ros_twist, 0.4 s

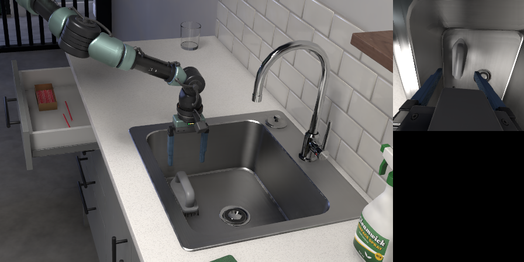R 445 -319 897, 0 0 -100, 100 -5 0, 80. Camera -10 -1503 1764, 32 79 -52, 94 -33 7

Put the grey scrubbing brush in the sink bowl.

twist: {linear: {x: -0.056, y: 0.001, z: 0.216}, angular: {x: 0.00, y: 0.00, z: 0.00}}
gripper: {position: 0.080}
